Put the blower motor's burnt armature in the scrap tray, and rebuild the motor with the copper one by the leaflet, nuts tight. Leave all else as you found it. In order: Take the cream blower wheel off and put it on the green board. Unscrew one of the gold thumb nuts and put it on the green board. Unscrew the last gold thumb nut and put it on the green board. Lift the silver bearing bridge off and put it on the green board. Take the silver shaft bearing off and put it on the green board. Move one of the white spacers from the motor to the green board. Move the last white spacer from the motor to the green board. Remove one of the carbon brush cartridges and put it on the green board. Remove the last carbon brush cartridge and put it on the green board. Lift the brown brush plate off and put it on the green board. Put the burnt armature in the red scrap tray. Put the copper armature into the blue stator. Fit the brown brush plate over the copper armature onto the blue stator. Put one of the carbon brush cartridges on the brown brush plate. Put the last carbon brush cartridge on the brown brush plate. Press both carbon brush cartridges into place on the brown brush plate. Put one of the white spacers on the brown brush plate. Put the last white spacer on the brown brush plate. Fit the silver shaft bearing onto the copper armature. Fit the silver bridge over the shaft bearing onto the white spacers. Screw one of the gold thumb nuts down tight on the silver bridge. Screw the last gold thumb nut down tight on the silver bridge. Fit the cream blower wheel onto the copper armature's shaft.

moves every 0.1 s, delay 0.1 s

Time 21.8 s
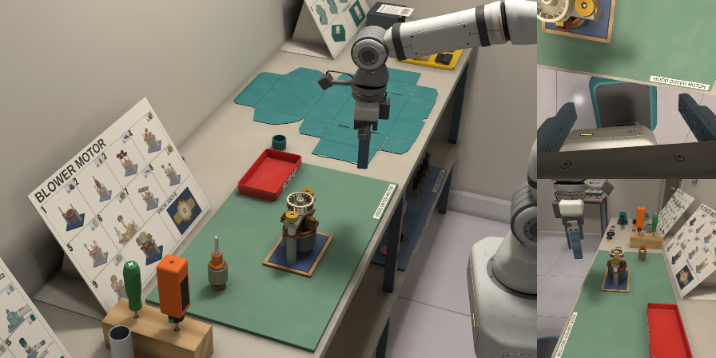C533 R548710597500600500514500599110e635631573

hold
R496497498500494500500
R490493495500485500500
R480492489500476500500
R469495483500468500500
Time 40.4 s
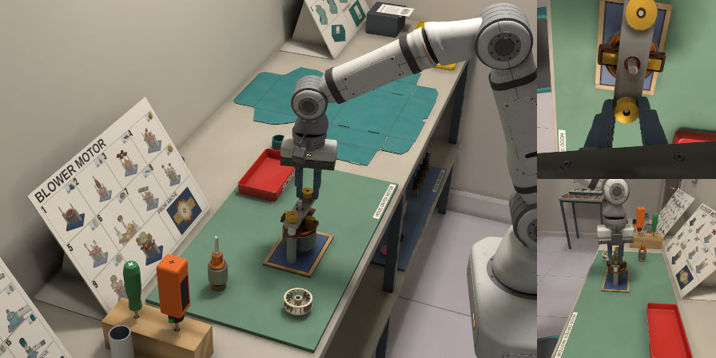C533 R519733590500600500400500507024e603637577

R500500500500442500500
R500500500500442500500
R500500500500442500500
R500500500500445500500
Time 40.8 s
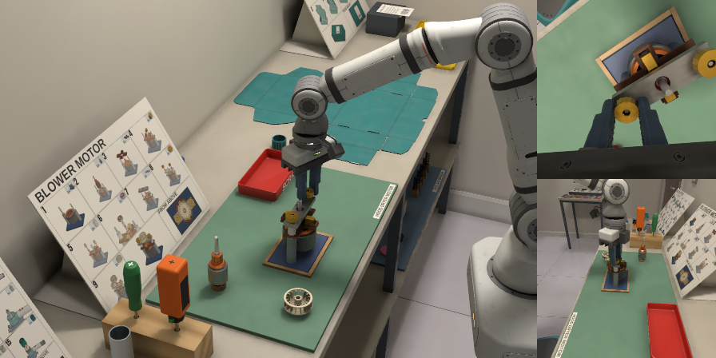C533 R519733590500600500430500428024e603637577

R500500500500466500500
R500500500500488500500
hold
hold
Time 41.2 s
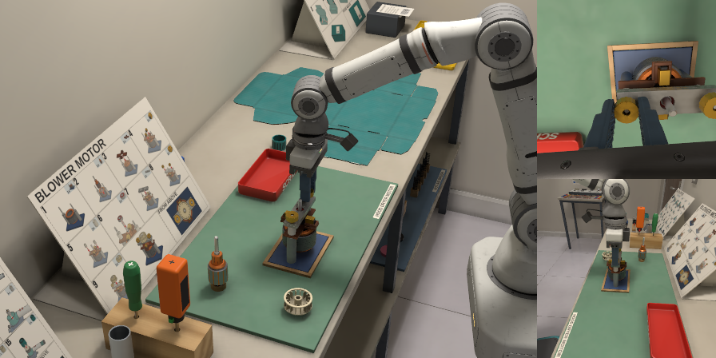C533 R519733590500600500465500406024e603637577

R500500500500500500510
R500500500500500500508
hold
hold
R500500500500504500500
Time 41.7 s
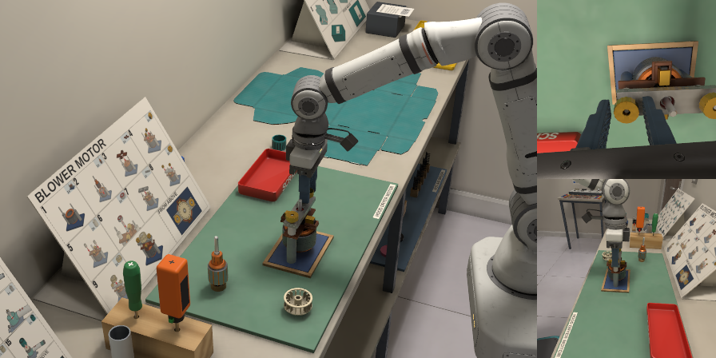C533 R519733590500600500465500406034e603637577

R500500500500524500500
R500500500500546500500
R500500500500556500500
R500500500500558500500
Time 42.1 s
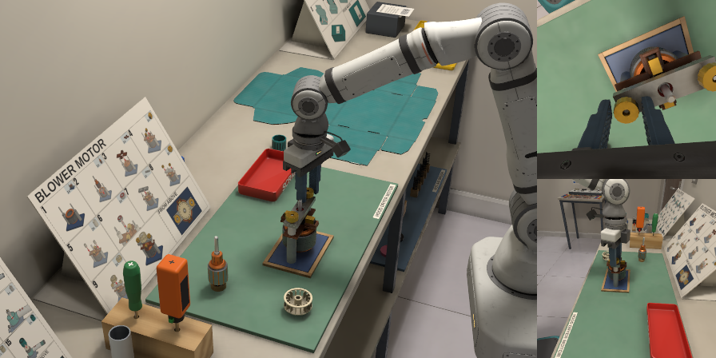C533 R519733590500600500427500432032e603637577

R500500500500558500500
R501499500500558500500
R501499500500558500500
R500500500500558500500
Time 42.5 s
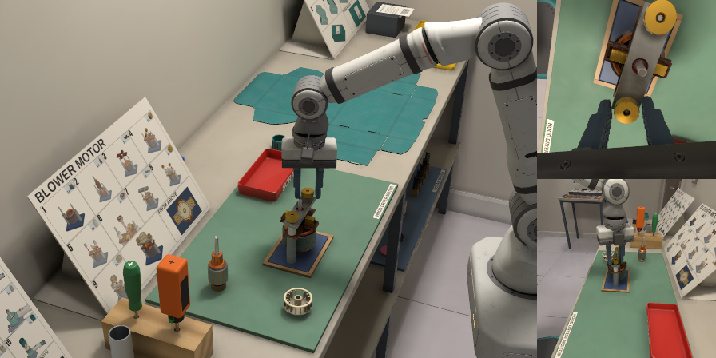C533 R519733590500600500401500512032e604637577

R499500500500558500500
R500500500500558500500
R500500500500558500500
R500500500500558500500
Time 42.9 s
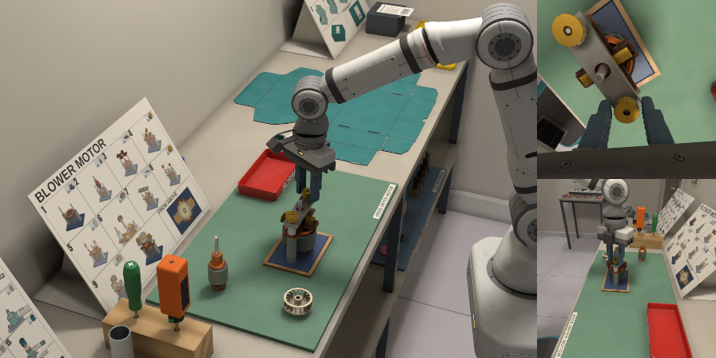C533 R519733590500600500454500589032e604637577

R500500500500558500500
R500499500500558500500
R500499500500558500500
R500500500500558500500
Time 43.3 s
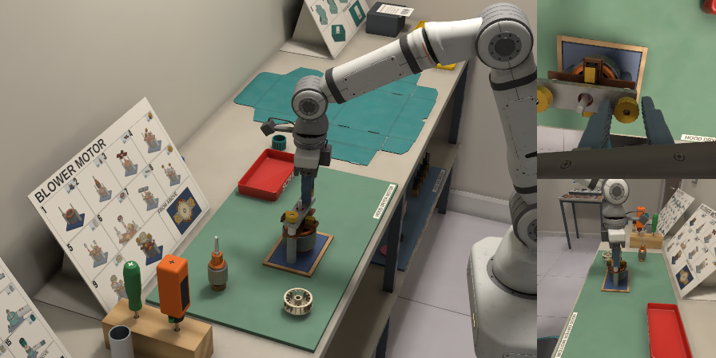C533 R519733590500600500538500592032e604637577

R501500500500558500500
R500500500500558500500
R500500500500558500500
R500500500500558501500
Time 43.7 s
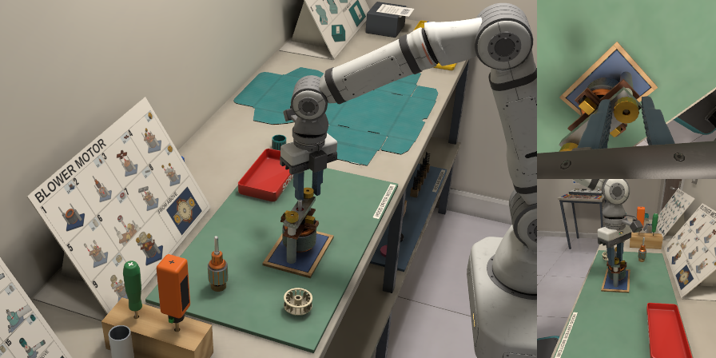C533 R519733590500600500591499540032e603637577

R501500500500558501500
R500499500500558500500
R500500500500558500500
R500500500500558500500
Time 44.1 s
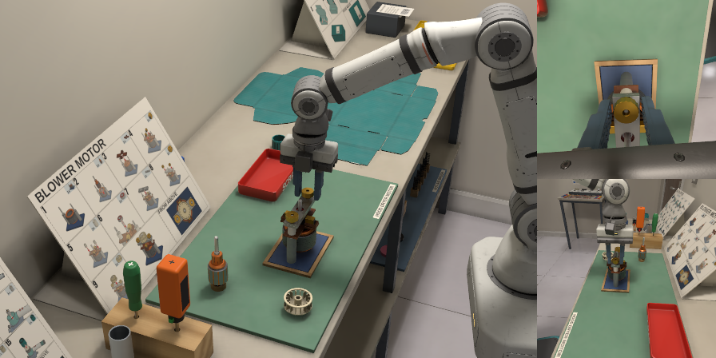C533 R519733590500600500585500447032e603637577

R500499500500558501500
R500500500500554501468
R500500500500534500500
R500500500500512500500
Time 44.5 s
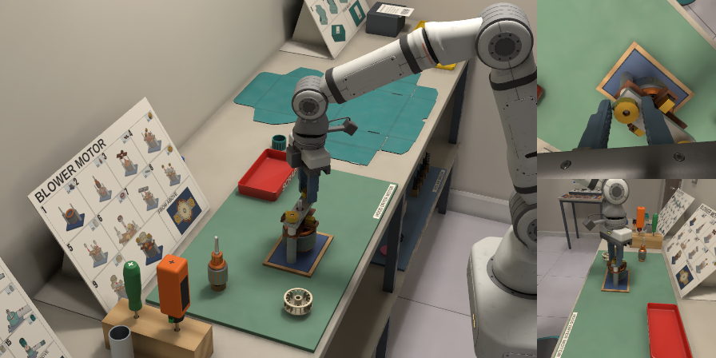C533 R519733590500600500528500404032e604637577

hold
hold
hold
hold
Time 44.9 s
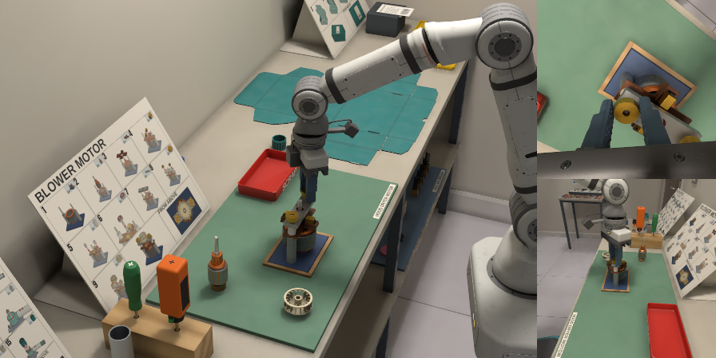C533 R519733590500600500527500404024e604637577

hold
R500499500500496500500
R500499500500476500500
R500499500500454500500
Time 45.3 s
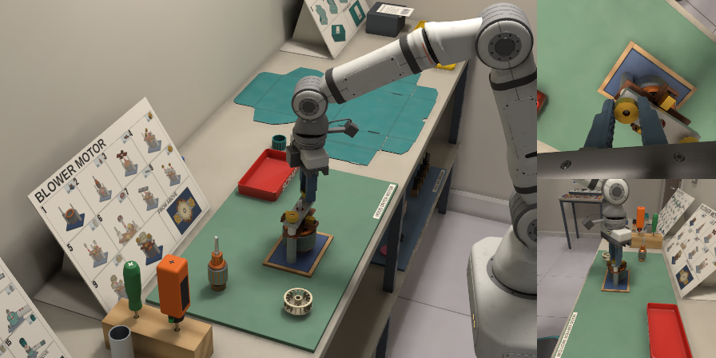C533 R519733590500600500533500406024e604637577

R500499500500444500500
R500499500500443500500
R500499500500442500500
R500499500500442500500
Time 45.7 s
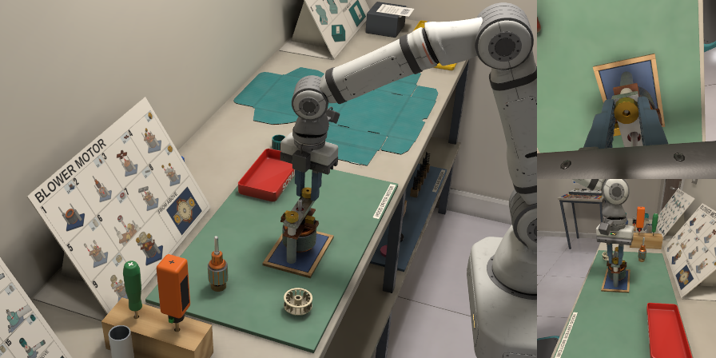C533 R519733590500600500592500460024e604637577

R500499500500442499500
R500499500500442500500
R500499500500442500500
R500499500501442500500
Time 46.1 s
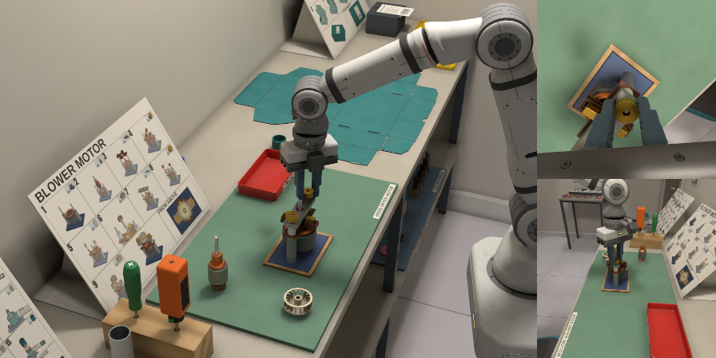C533 R519733590500600500584500554024e604637577

R500499500501442500500
R500499500500442500500
R501499500500442500500
R501499500501441500500
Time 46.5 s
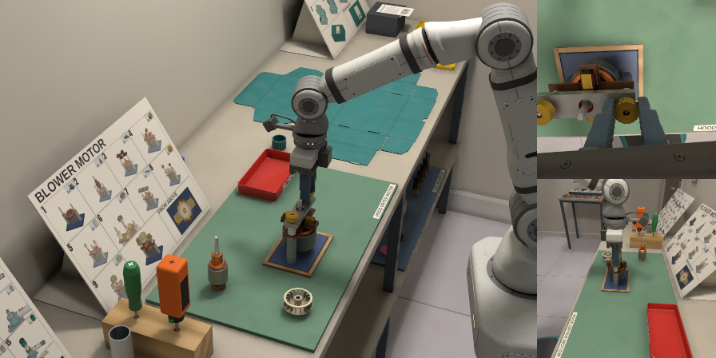C533 R519733590500600500524500597024e604637577

R501499500501441500500
R501499500501442500500
R501499500501442500500
R500499500501442500500
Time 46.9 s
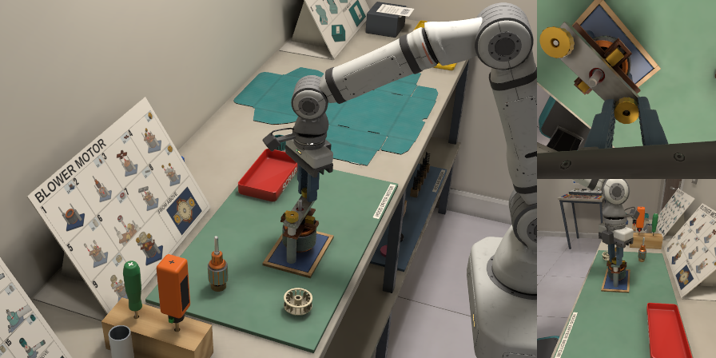C533 R519733590500600500441500581024e604637577

R500499500500442500500
R500499500500442500500
R500499500501442500500
R500499500501442500500
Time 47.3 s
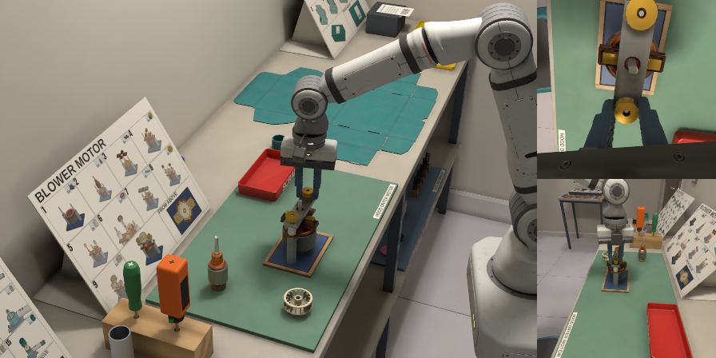C533 R519733589500600500400500496024e604637577

R500499500500442500500
R500499500500442500500
R500499500500442500500
R500499500500446500500
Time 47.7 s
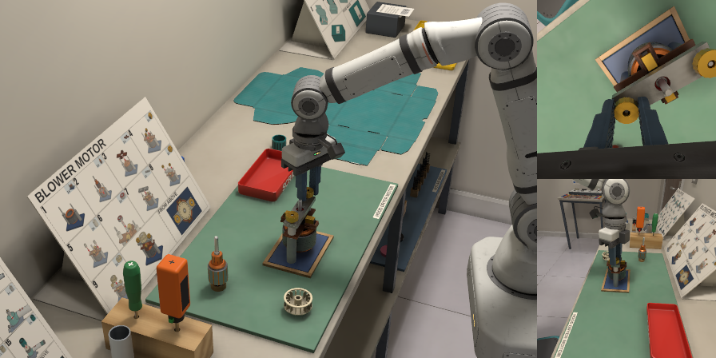C533 R519733590500600500439500421024e604637577

R500499500500466500500
R500499500500488500500
R500499500500498500500
hold
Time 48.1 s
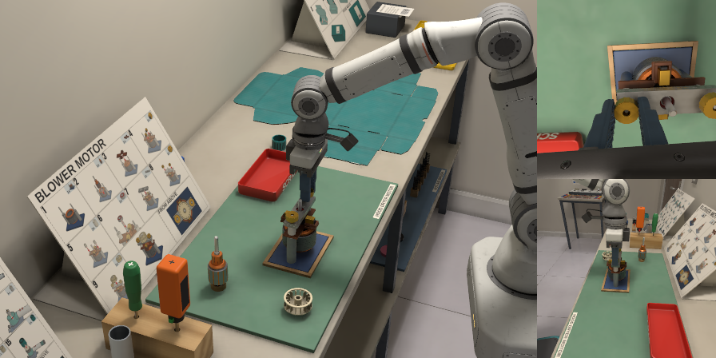C533 R519733590500600500465500406024e604637577

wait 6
R500498500500500500510
R500498500500500500508
hold
hold
hold
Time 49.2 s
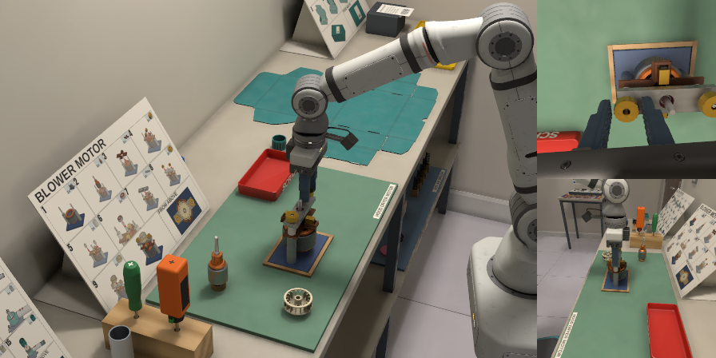C533 R519733590500600500465500406032e604637577

hold
R500501500500513500500
R500500500500536500500
R501500500500553500500
R501500500500558500500
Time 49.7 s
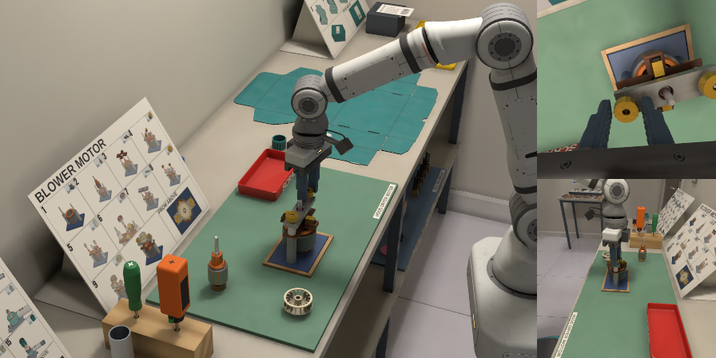C533 R519733590500600500435500424032e604637577

R500500500500559500500
R499500500500559500500
R500499500500559500500
R500499500500559500500
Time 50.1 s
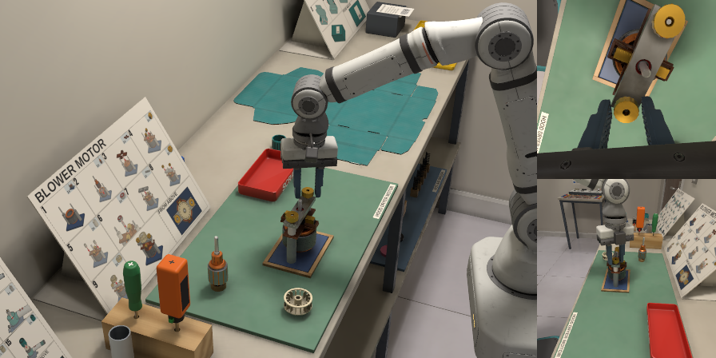C533 R519733590500600500401500513032e604637577

R500500500500558500500
R500500500500558500500
R501500500500559500500
R501500500500559500500
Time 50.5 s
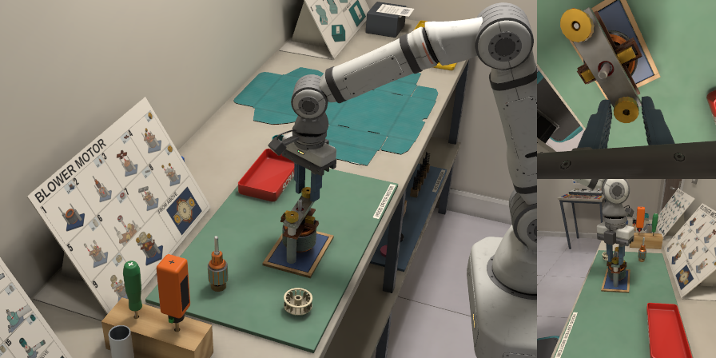C533 R519733590500600500447500585032e604637577

R500500500500559500500
R499500500500559500500
R500499500500558500500
R500500500500558500500
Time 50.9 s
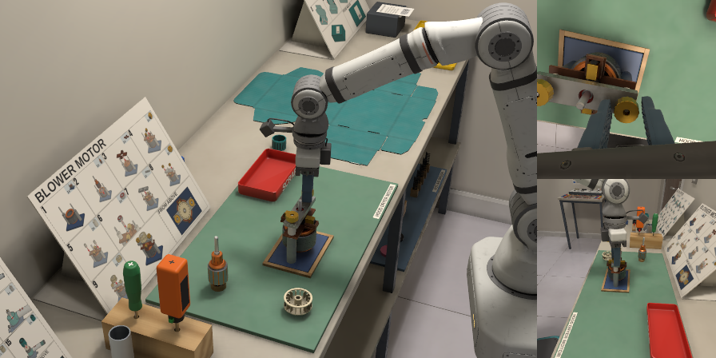C533 R519733590500600500521500598032e604637577

R500500500500559500500
R500500500500559500500
R501499500500559501500
R501500500500559501500
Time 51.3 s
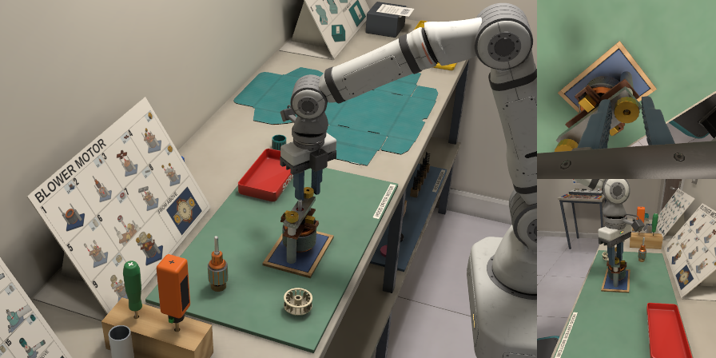C533 R519733590500600500593500536032e604637577

R500500500500545500468
R499500500500522500500
hold
hold
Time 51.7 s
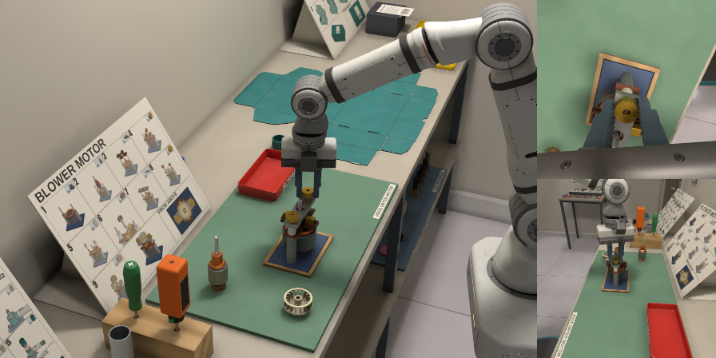C533 R519733590500600500600500495024e604637577

hold
hold
R500499500500487500500
R500499500500463500500
R500499500500447500500
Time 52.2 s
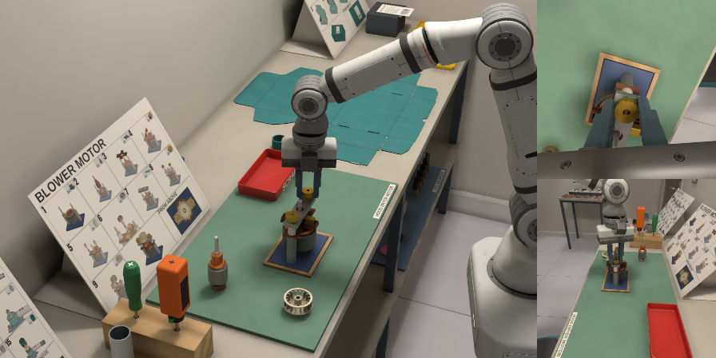C533 R519733590500600500600500503024e604637577

R500499500500442500500
R500499500500441500500
R500499500500441500500
R500499500500442499500
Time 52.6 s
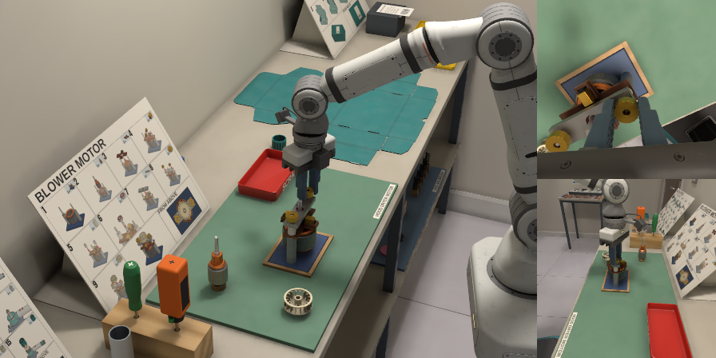C533 R519733590500600500565500576024e604637577

R501499500500442499500
R501499500500441500500
R501499500500441500500
R501499500500441500500
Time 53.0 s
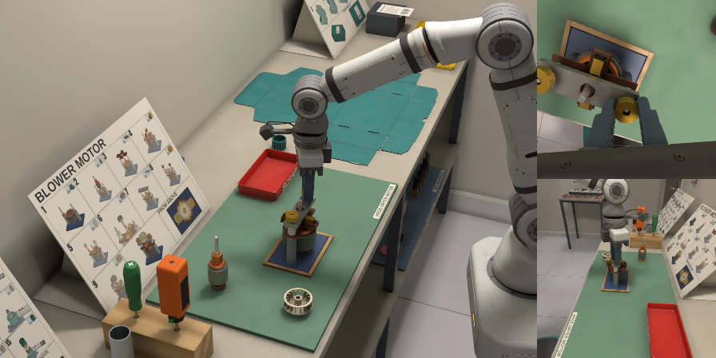C533 R519733590500600500483500599024e604637577

R501499500500441500500
R500499500500441500500
R500499500501441500500
R500499500501442500500
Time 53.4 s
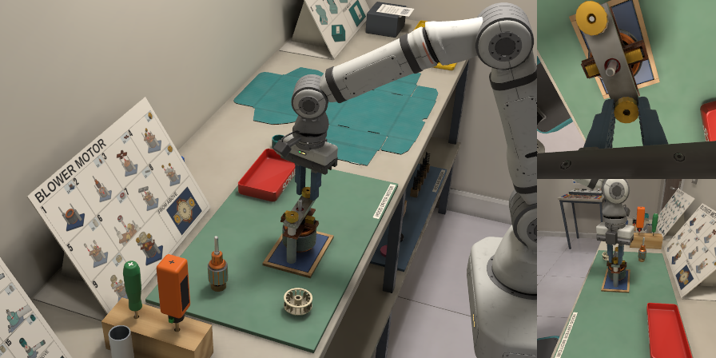C533 R519733589500600500413500550024e604637577

R500499500500442500500
R500499500500441500500
R500499500500441500500
R500499500500441500500
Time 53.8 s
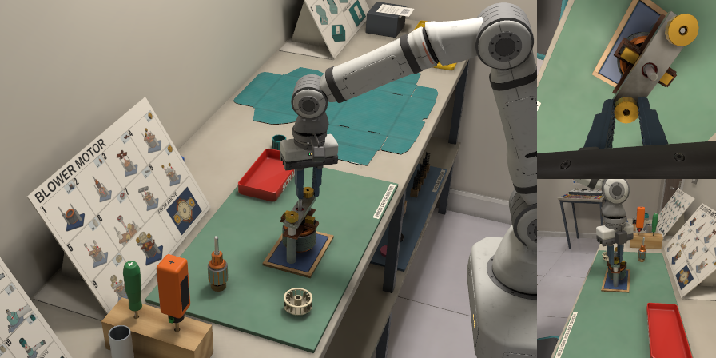C533 R519733589500600500406500465024e604637577

R500499500500441500500
R500499500500454500500
R500499500500478500500
hold
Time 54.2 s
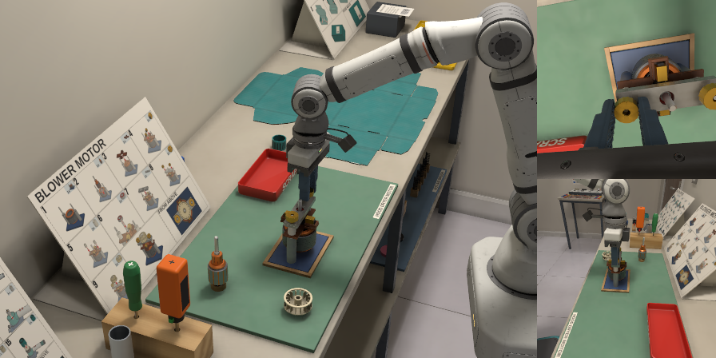C533 R519733590500600500464500407024e604637577

hold
R500499500501500500510
R500499500501500500508
R500499500500500500500
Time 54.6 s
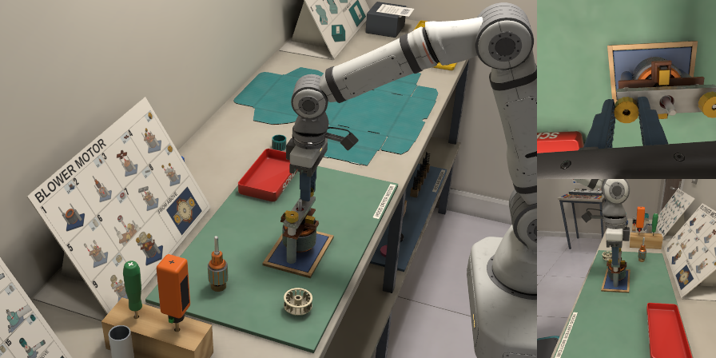C533 R519733590500600500465500406024e604637577

hold
R500501500500504500500
R500501500500524500500
R501500500500546500500
